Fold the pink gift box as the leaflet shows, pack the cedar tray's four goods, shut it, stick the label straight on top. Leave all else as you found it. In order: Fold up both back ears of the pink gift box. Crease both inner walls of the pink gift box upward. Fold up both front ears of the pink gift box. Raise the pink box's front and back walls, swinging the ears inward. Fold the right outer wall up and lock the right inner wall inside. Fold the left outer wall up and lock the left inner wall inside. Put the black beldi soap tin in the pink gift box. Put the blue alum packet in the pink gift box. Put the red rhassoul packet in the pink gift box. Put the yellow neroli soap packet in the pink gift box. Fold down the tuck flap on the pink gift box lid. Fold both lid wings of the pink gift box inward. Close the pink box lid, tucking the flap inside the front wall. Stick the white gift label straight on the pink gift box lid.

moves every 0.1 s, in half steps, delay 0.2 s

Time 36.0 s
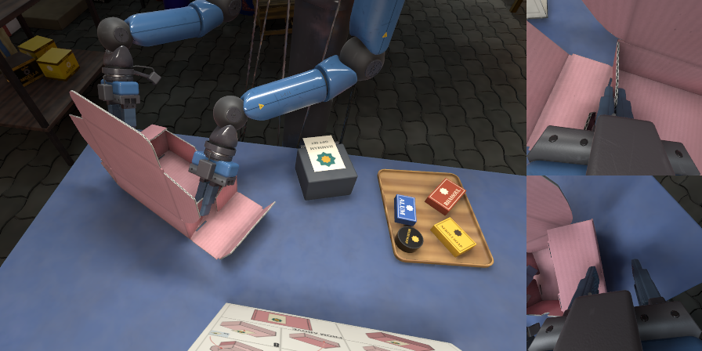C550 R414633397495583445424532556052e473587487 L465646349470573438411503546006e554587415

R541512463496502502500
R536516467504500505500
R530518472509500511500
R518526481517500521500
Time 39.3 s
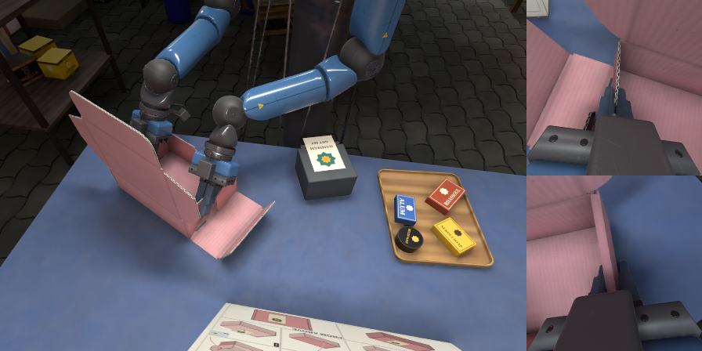C550 R423649387470586459420500560018e469587484 L465646349471573438411503545006e553587415

hold
R491540503494500506508
R492516497
R494492491
R494488491492500504500
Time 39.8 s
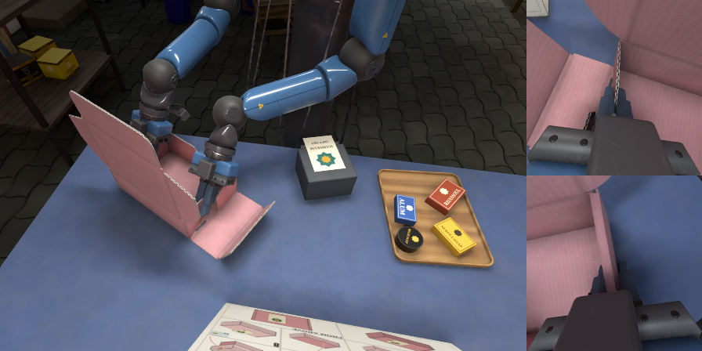C550 R423649388470587460420500560018e469588484 L465646349471573438411503545006e554588415

R496496492 L503532495497498508500
hold
hold
hold
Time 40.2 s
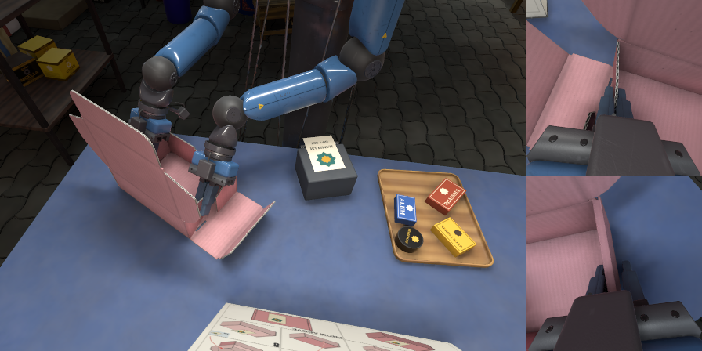C550 R422647387469585458420500560026e470588485 L465646349471573438411503546006e554588415

hold
hold
hold
R496504492
R496506492
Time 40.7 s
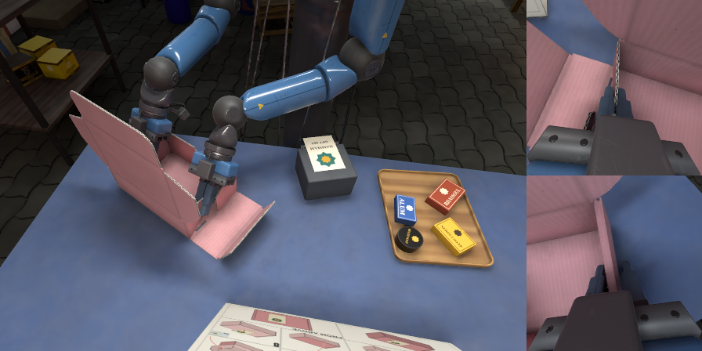C550 R422647387469585457420500560026e470587485 L465646349471573438411503546006e554587415

hold
hold
R494506498500500500474
R493508500
R493510500
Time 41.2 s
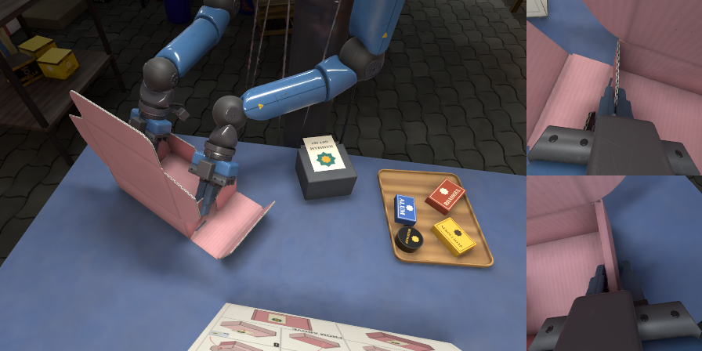C550 R422647386469585457420501560026e470587485 L465646349471573438411503546006e554587415

R493512500
hold
hold
R493512500
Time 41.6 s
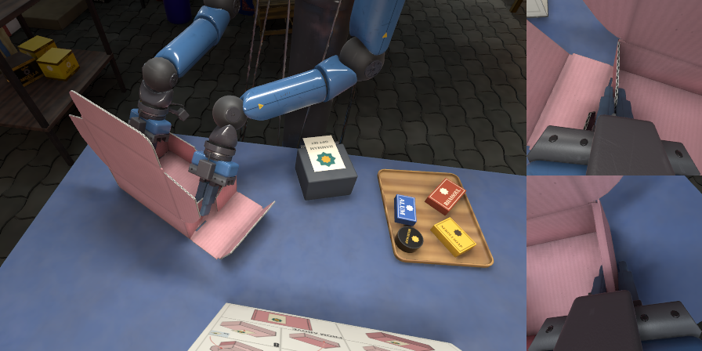C550 R422647386469585457420500560013e470587484 L465646349471573438411503545006e554587415

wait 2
R494524501
R495536504
R494544506
R496550507
R496552507
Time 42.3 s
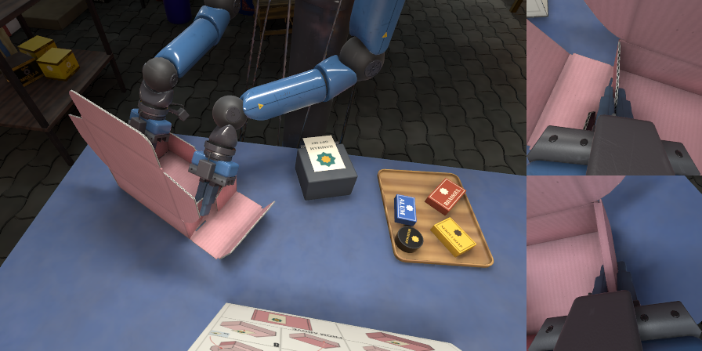C550 R422647386468584457419500559013e469587484 L465646349471573438411503545006e553587415

hold
hold
hold
R493548507499502502510
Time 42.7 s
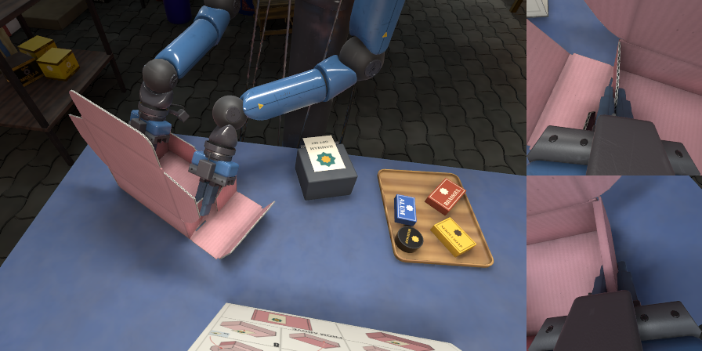C550 R422648386469585457419501559013e469587484 L465646349471573438411503545006e553587415

R493550507499502502504
R492550509
hold
hold
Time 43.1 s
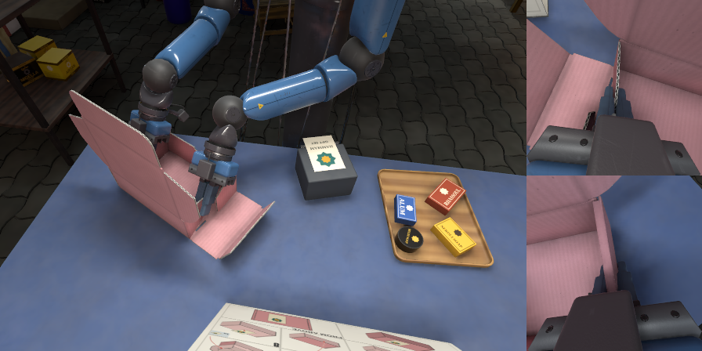C550 R422648386469585457419501559013e469587484 L465646349471573438411503545006e553587415

R492542504496500502509
R493518500495500504500
R494492494
R494488491
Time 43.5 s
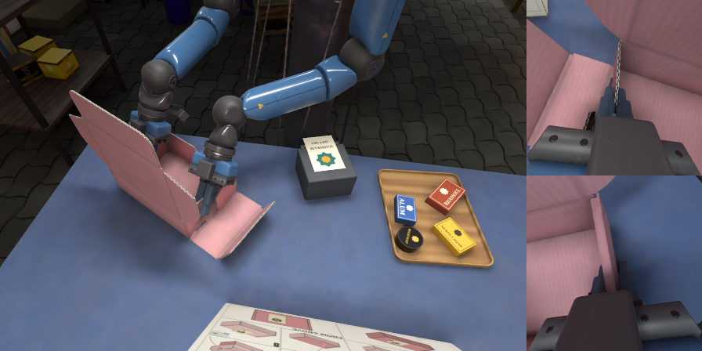C550 R422649387471587460420500560017e469588483 L465646349471573438411503545006e554588415

hold
hold
hold
hold
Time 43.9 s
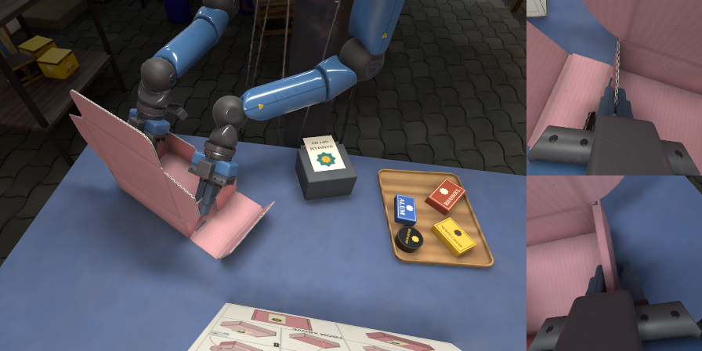C550 R421647387469585458420500560026e470588484 L465647350471573438411503546006e554588415

hold
R499516497 L501518498497498508515
R502526497 L499508502
R501522498 L499506502494498508500
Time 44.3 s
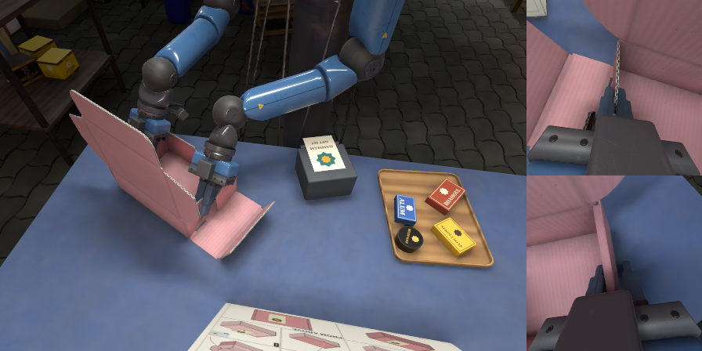C550 R421647387468585457420500560026e470587485 L465647350471573439411503546006e554588415

L497504501
L500500500
R498518499 L499488497
L498462496
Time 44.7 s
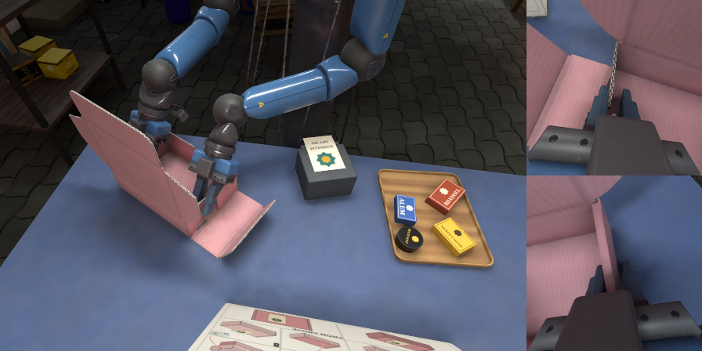C550 R422648386470585457419501559026e469588484 L465646350470573438411502545021e555588415

L499442494
L507438493503500499500
L522444485508502496531
L549464470517506489500
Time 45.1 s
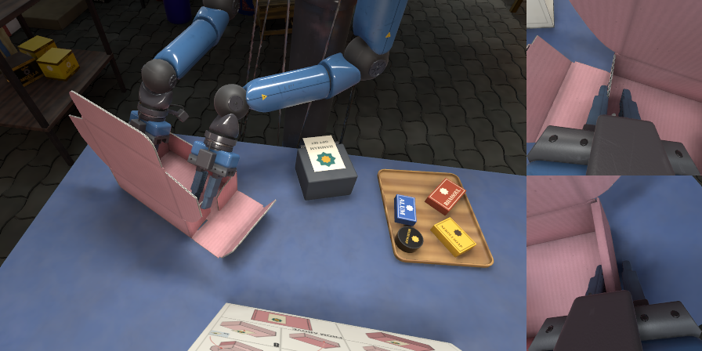C550 R422648386470585458419501559026e469587484 L465636350469571437411501545021e557587416

L572484456525508483500
L582494451529510481500
L585496451529510481500
L585500451529510481500
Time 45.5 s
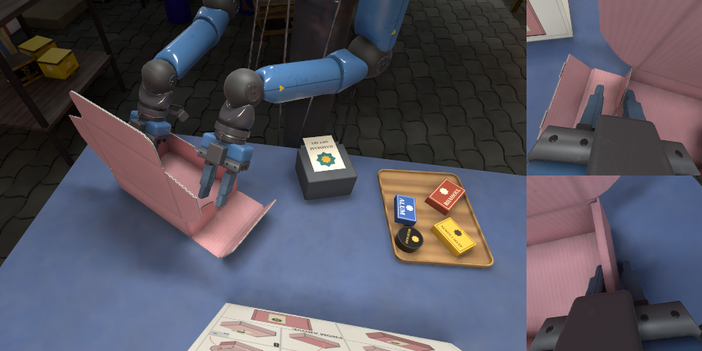C550 R422648386470585458419501559026e469587484 L478628343473583450413502550047e558587419

L584506450528510483500
L579514449527508482500
L572524452524506482500
L552542465518504488500
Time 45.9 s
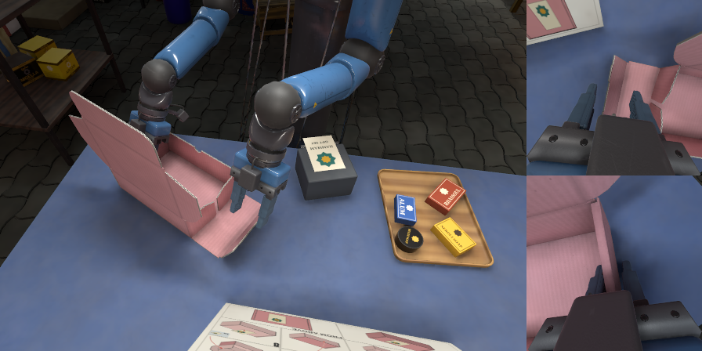C550 R422648386470586458419501559026e469587484 L497628333481594472418500557052e552587413

L528560480509502494500
L510570492
L502568497
L501552498
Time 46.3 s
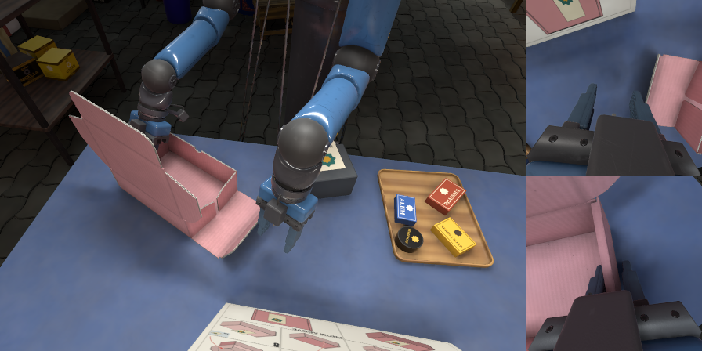C550 R422648386470586458419501559026e469587484 L507639327487598483420500560052e550587408

L498532499
L491524503
L481518511
L472504520
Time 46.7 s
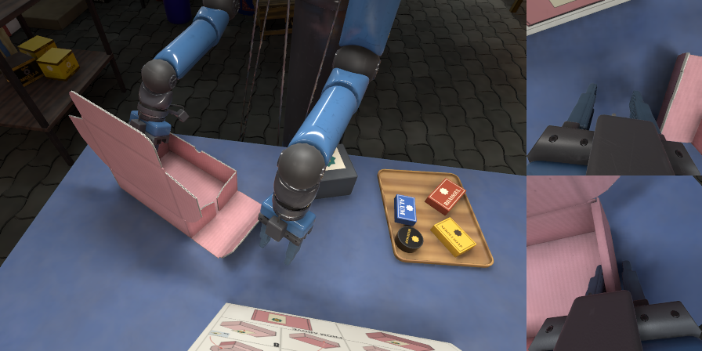C550 R422648386470586458419501559026e469587484 L507648327487598483420500559052e550587408

L464490526499500502500
L461488527498500506500
L465492525499500509500
L475494517502500508500
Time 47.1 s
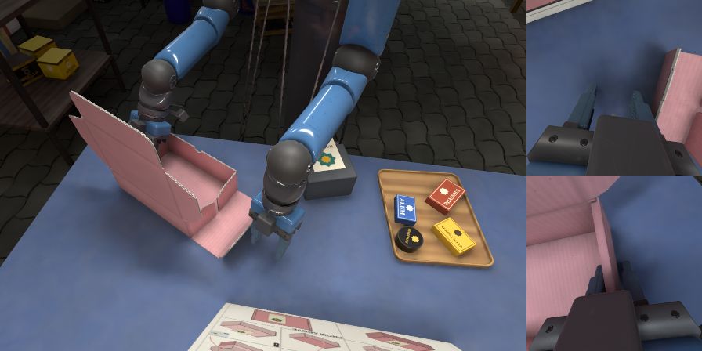C550 R422648386470586458419501559026e469587484 L501648332486597482420500559052e550587411

L482494510503500509500
L486484507505500515500
L485472509504500519500
L480466513503500521500
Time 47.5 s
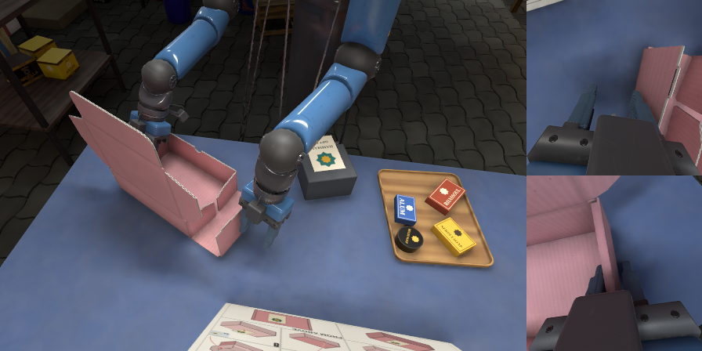C550 R422649386470586458420501559026e469587484 L496646335479596483420493559051e552587413

L473466518502498523500
L466466523501498524500
L461470527498496525500
L456476531496496524500
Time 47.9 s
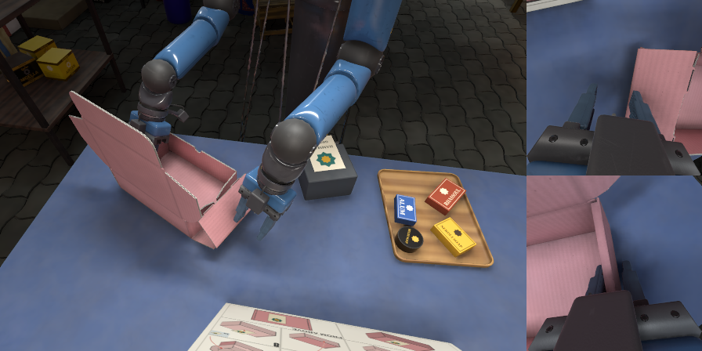C550 R422649386470586458419501559026e469587484 L492639338464592483421480558052e554587417

L452482536496496521500
L450490536495496518500
L449500538494496513500
L452508536496498507500
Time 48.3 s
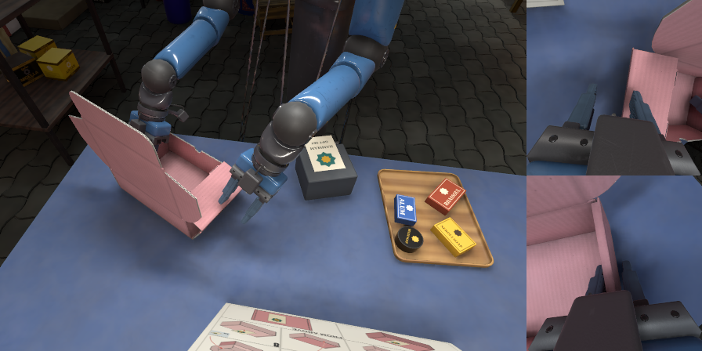C550 R422648386470586458419501559026e469587484 L482633345449583478424468556052e559587423

L455512532496500502500
L460516528495500497500
L465520525493500488500
L477526513485500478500
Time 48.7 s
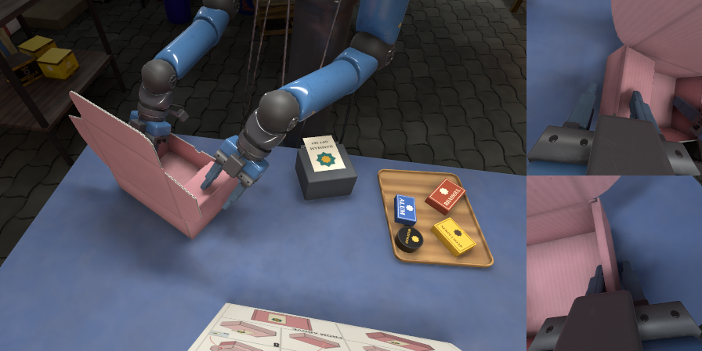C550 R422648386470586458419501559026e469587484 L472633353446580474424467556052e562587423

L490530501478500468500
L502532489478500468500
L508534481480500475467
L508534477488500485500
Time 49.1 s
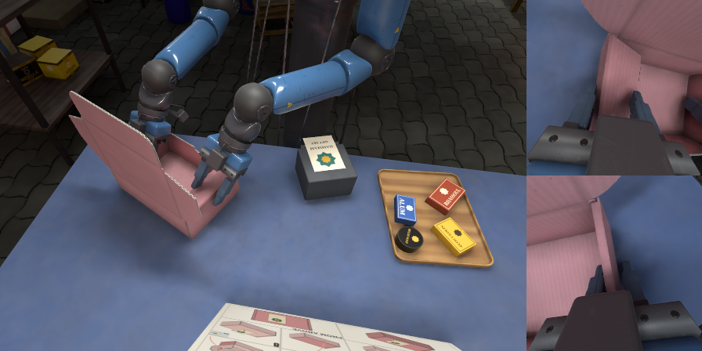C550 R422648386470586458420501559026e469587484 L468639355461584463420489559053e559587418

L507530476497500493460
L504522483501500498460
L500516493500500500460
L501512496
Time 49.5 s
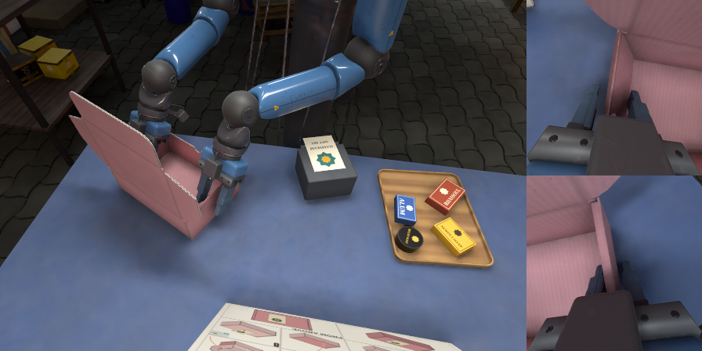C550 R422648386470586458420501560026e469587484 L470645351468585457420500560032e556587417

R499518502 L500510500
L500512500
hold
L500514500
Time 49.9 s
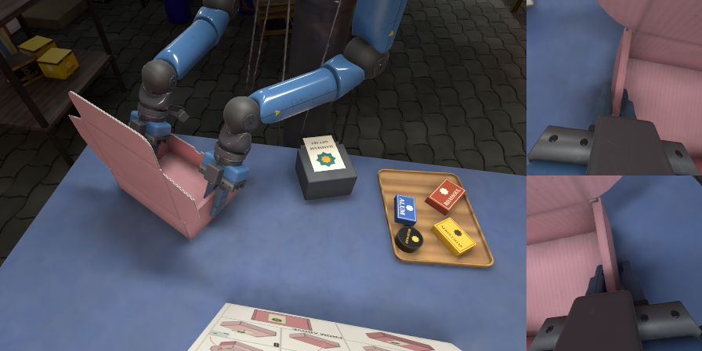C550 R422648386470586458420501560026e469587484 L470646350468584457419500559012e556587417

hold
L500516500
L502520501
L502528501
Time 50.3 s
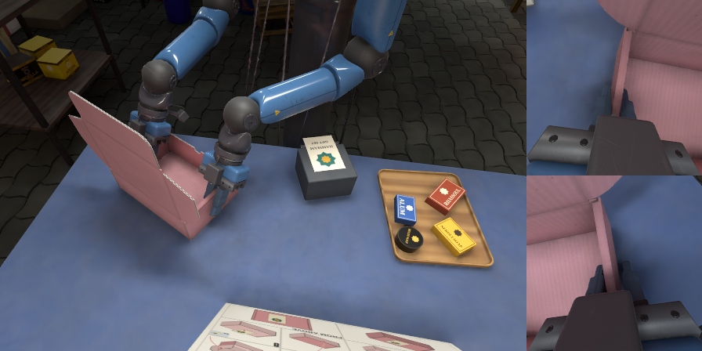C550 R422648386470586458420501560026e469587484 L470646350468584457419500559012e556587417

L503540502
L505546503
L505548503
L505548503
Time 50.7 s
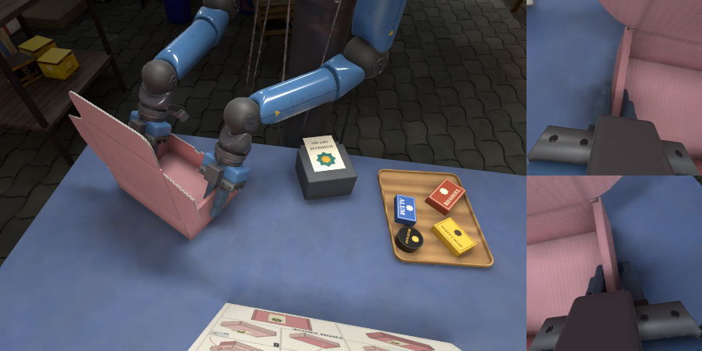C550 R422648386470586458420501560026e469587483 L470647350468584456419500559013e556587416

L506546502
hold
hold
L504544501497502501510
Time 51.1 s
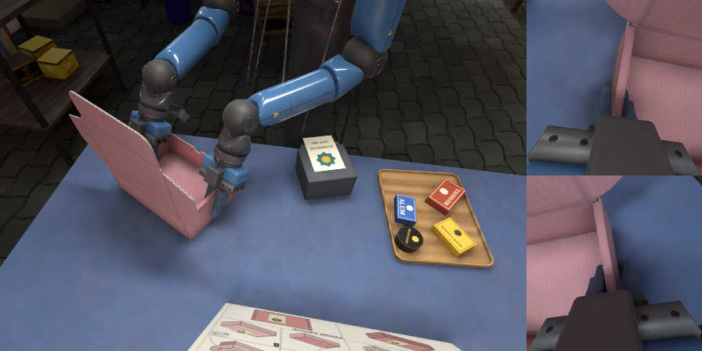C550 R422648386470585458420501560026e469587483 L470648351469585458419500559013e555587416

L507544500497502501504
L507546500499502502500
hold
L508544498
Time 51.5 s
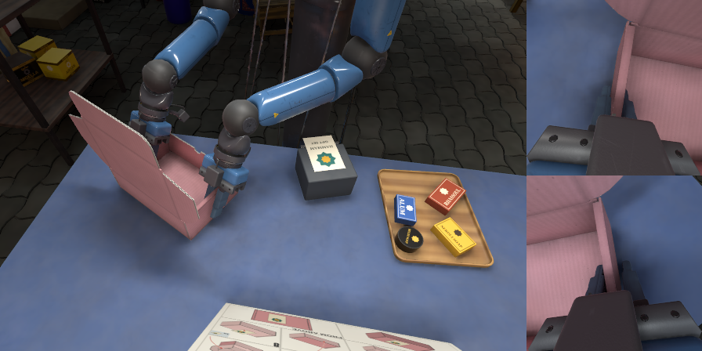C550 R422648386469585458420501560026e469587483 L470648351469585458419500559013e555587416

R497516501 L507536497493500503509
R498506499 L501512496492500504500
R497494498 L495488497
R497492498 L493484496
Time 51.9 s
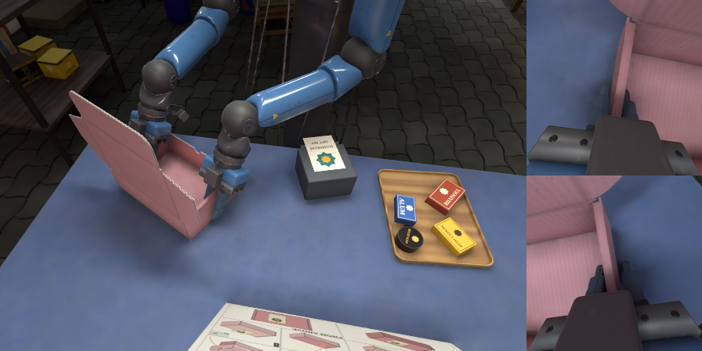C550 R422648386470586458420501560026e469588484 L471649351471587460420500560017e555588416

L495488497
hold
hold
hold
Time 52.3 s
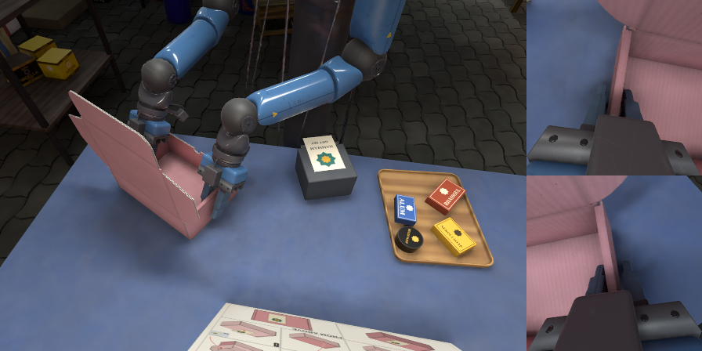C550 R422647386469585458420500560026e470588485 L470647350469585458420500559026e556588417

hold
hold
hold
R501500503 L502502501
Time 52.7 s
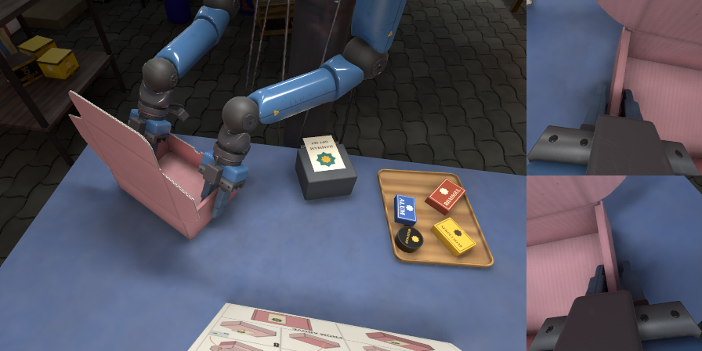C550 R422647386469585457420500560026e470587485 L470647351469585457420500560026e556587417

R502500504 L502504501
hold
R500500500
L498500499
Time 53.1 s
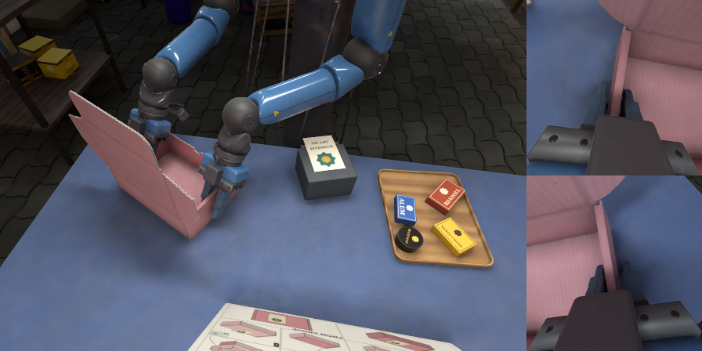C550 R422647387469585457420500560026e470587485 L470647351469585457420500560026e556587417

hold
R500492500 L500492500
R500472500 L502472501
R502448501 L502446501
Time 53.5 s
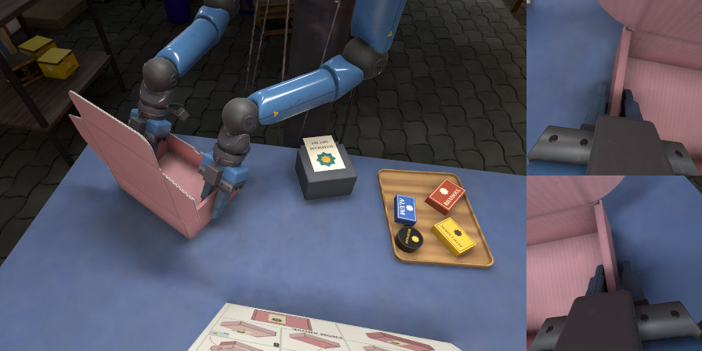C550 R422646386468585457420500560026e470587485 L470646350468585457420500560026e556587417

R502422501 L499420502
R491410506499500502500 L504410501
R469420518498502503500 L520420499501498498500
R446444531495502504500 L543442493505492496500
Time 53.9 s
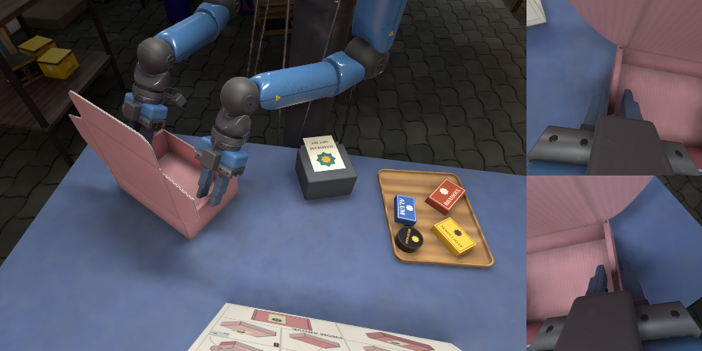C550 R421630387468584457420500560026e470587486 L470630351468585457420500560026e557587417

R426468543491504506500 L573466476510486492500
R423484545490504508500 L596486460511482491540
R437492537493504507500 L603500453513480492540
R457496525497504505500 L604508451515478491540
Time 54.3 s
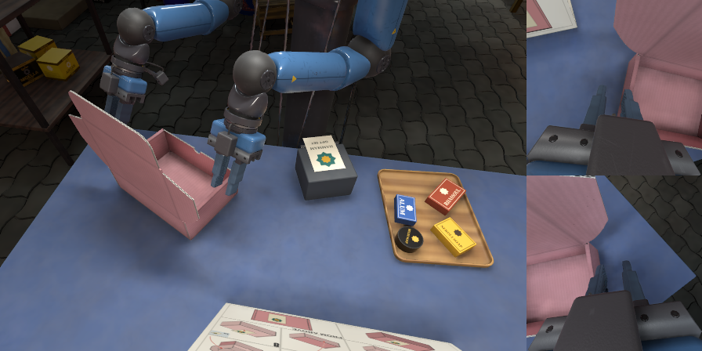C550 R407622395464580453421501561026e473587488 L486621346476589460415501552026e559587420

L604510451515478491540
R496500502 L605512454513478492532
L604512458514476493500
L606512462516474494500
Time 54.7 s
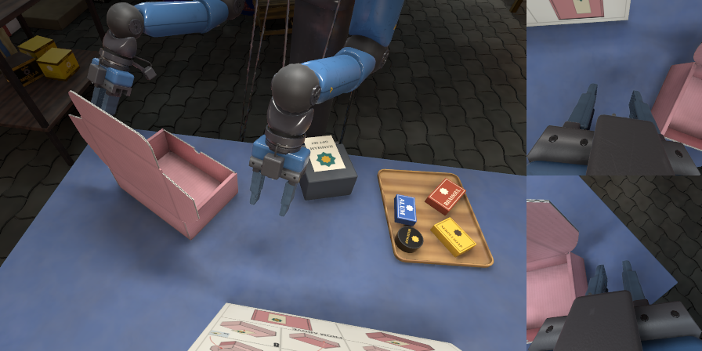C550 R401621398462579452422500563026e473587488 L509623336487594468407500538066e557587421

L609514466513474494500
L609516469512476496500
L609516473511478498500
L610518479508480498500
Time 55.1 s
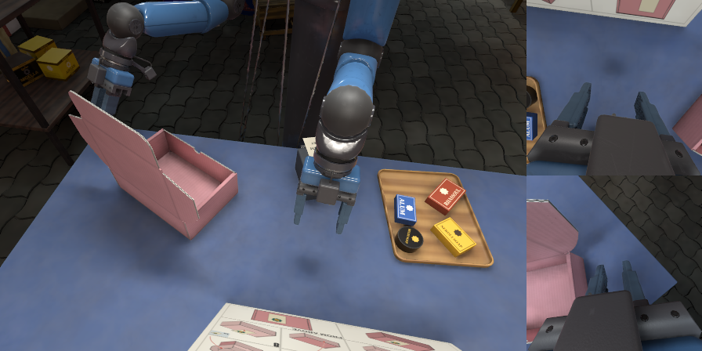C550 R401621399461579452422500563026e474587488 L532626329495597477402500520069e553587418

L610518482506482499500
R500500500 L611520485504484498500
L609520488502486497500
L598518490502488497500
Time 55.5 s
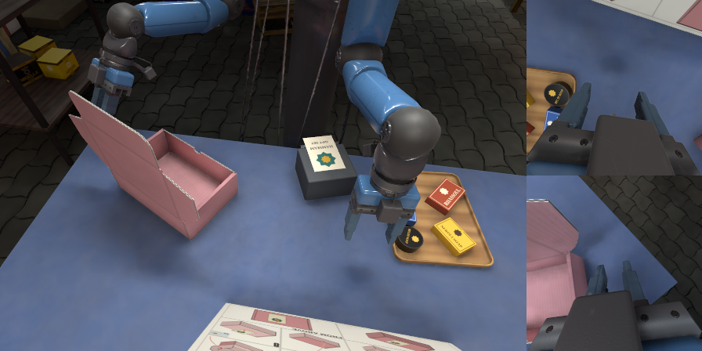C550 R401621399461579452422500563026e474587488 L557630325498598481400499506069e553588414

L577514493501490498500
L551510495
L524504499499498497500
L507502500
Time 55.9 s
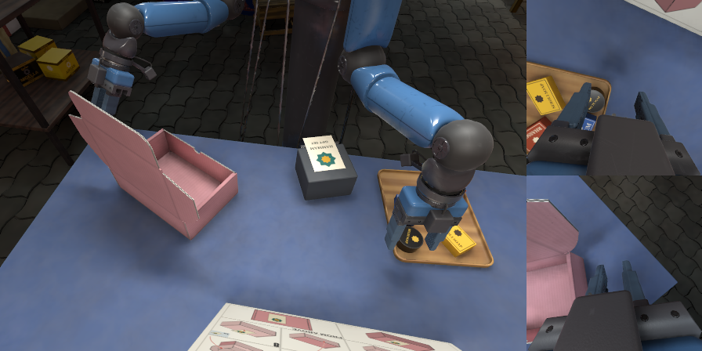C550 R401621398461579452422500563026e473587488 L574633324499598482400499500069e554587410

L500500500
hold
hold
hold
